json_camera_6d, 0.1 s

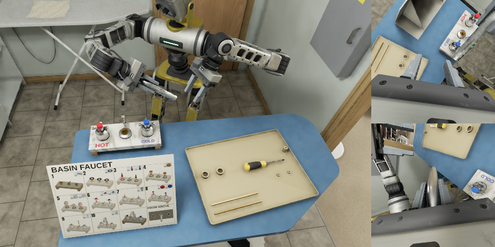R -121 -137 983, 70 31 64, -47 88 9, 25. L 25 -108 969, -46 74 49, -52 -67 53, 50. Base. Camera 1040, 5 -64 -76
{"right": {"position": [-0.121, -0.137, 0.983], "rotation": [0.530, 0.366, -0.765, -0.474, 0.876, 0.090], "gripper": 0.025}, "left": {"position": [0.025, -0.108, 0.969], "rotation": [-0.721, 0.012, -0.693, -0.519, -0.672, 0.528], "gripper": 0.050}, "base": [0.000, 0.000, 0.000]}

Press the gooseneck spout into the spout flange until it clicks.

{"right": {"position": [-0.136, -0.130, 0.994], "rotation": [0.699, 0.171, -0.694, -0.352, 0.928, -0.126], "gripper": 0.014}, "left": {"position": [0.047, -0.059, 0.966], "rotation": [-0.647, 0.098, -0.756, -0.640, -0.609, 0.469], "gripper": 0.050}, "base": [0.000, 0.000, 0.000]}
